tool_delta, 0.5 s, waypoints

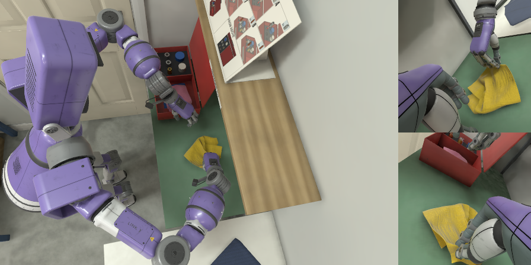R 140 1047 244, -3 100 1, 1 -1 100, 0, tips 15 40 125, 21 51 126, 2 50 126, -13 47 121. L 34 953 415, 8 100 -4, -90 9 42, 40, tips 15 -20 125, 21 -74 125, 4 -74 125, -13 -75 122. Base. Camera 1113, 10 93 36, 99 -11 0

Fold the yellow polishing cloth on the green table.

R515493478501503509501t506542476i498475487m503485491r500500500 L500500500500500500501t500501500i500500500m500500500r500500500 B500500500
